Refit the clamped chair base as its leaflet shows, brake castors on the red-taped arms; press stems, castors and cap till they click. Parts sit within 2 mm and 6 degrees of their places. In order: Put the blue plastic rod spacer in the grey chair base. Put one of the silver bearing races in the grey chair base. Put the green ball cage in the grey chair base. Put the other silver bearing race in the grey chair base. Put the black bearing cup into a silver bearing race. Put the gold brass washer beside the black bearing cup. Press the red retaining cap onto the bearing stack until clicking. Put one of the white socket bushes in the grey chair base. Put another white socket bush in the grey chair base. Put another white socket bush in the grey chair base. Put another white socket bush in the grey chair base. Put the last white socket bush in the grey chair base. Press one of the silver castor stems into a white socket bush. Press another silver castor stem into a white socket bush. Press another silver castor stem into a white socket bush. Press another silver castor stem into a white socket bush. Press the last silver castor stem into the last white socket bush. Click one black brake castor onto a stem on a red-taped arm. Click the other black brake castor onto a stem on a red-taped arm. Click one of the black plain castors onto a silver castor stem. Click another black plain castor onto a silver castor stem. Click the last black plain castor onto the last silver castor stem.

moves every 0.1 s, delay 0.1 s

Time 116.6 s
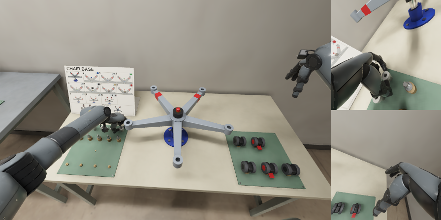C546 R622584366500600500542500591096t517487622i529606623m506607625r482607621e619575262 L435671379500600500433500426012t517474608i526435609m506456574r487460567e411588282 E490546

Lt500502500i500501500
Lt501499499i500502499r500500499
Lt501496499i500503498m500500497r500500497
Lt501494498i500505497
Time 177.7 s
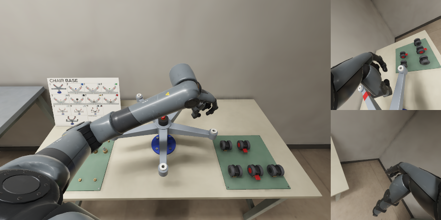C543 R676585276500600500585500553096t517487622i529606623m506607625r482607621e617576190 L530606358500600501412500452013t517475607i526435609m506456575r487460567e430592315 E523543

L444504509499499501500t500499500i500501500m500501500r500501500
L445507508t500499500i500498500m500500501r500500501
L444508508500499500500i500499500
L444509508
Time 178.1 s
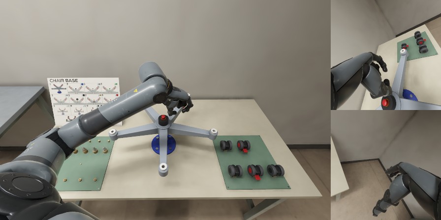C543 R676585276500600500585500553096t517487622i529606623m506607625r482607621e617576190 L506607362500600500413500451011t517473607i526435609m506457575r487460567e411591305 E523543

L445509507
L445509506499499501500
L445509505e475497471
L445510504
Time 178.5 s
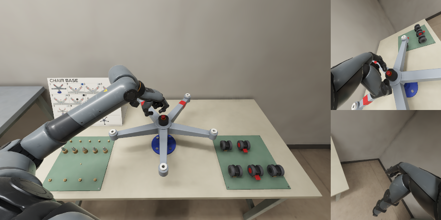C543 R676585276500600500585500553096t517487622i529606623m506607625r482607621e617576190 L482611364500600500414500450011t517473607i526435609m506456575r487460567e398588293 E523543

L444510504
L445509503500499501500
L445509501
L444510500
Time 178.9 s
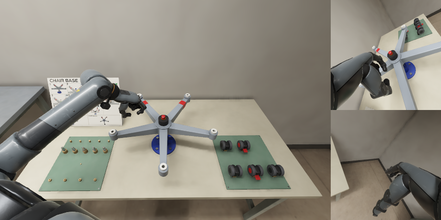C543 R676585276500600500585500553096t517487622i529606623m506607625r482607621e617576190 L458615366500600501414500449011t517473607i526435609m506456575r487460567e390587280 E523543

L445510500499499500500
L445510499
L445509498500499501500
L445509496
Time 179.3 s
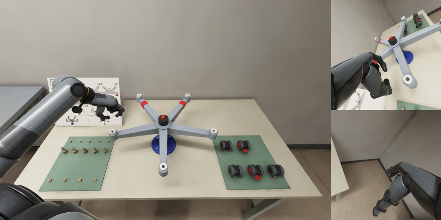C543 R676585276500600500585500553096t517487622i529606623m506607625r482607621e617576190 L434619365500600500414500448011t517473607i526435609m506456575r487460567e387587270 E523543

L445509495
L445510495499499500500e501505490
L446511495e502506493
L446512494
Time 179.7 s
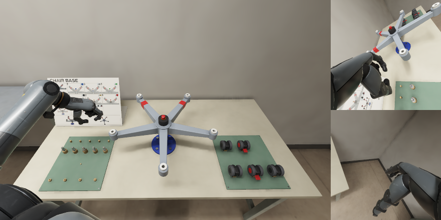C543 R676585276500600500585500553096t517487622i529606623m506607625r482607621e617576190 L410623363501600500415501447011t517473607i526435609m506456575r487460567e387589266 E523543

L446514494500499501500
L447518494
L450523494499499501500
L453527494
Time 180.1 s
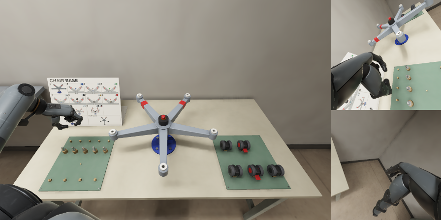C543 R676585276500600500585500553096t517487622i529606623m506607625r482607621e617576190 L386630361501600501415501447011t517473607i526435609m506456575r487460567e386588266 E523543

L457533495500499501500
L463539496
L470544497
L480544498
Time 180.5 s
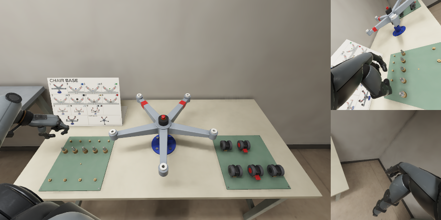C543 R676585276500600500585500553096t517487622i529606623m506607625r482607621e617576190 L369645359501600500416501446011t517473607i526435609m506456575r487460567e389589273 E523543

L489539499
L496530500500499501500
L499521500
L500512500500500501500
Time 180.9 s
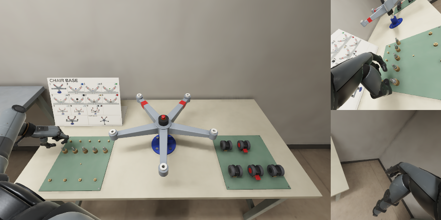C543 R676585276500600500585500553096t517487622i529606623m506607625r482607621e617576190 L364661358501600500416501445011t517473607i526435609m506456575r487460567e393591280 E523543

L500505500
hold
hold
hold
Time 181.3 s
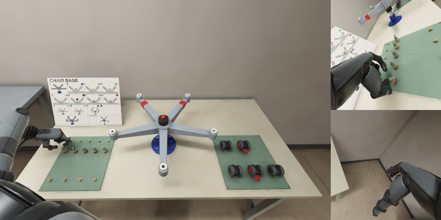C543 R676585276500600500585500553096t517487622i529606623m506607625r482607621e617576190 L364663358500600500416500445011t517473607i526435609m506456575r487460567e393591281 E523543

hold
L500507501
L500513502
L501514503
L500511501
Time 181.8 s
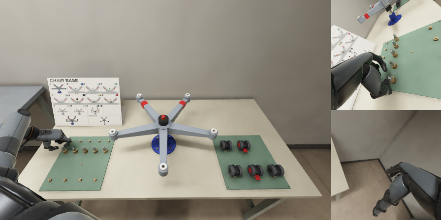C543 R676585276500600500585500553096t517487622i529606623m506607625r482607621e617576190 L364667359500600500416500445011t517473607i526435609m506456575r487460567e395591285 E523543

L500506500
hold
L500500500
hold
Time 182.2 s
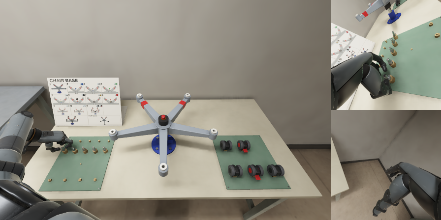C543 R676585276500600500585500553096t517487622i529606623m506607625r482607621e617576190 L364669359500600500416500445011t517473607i526435609m506456575r487460567e396591286 E523543

Lt500497500i500502500
Lt500495500i500505500
hold
Li500505500
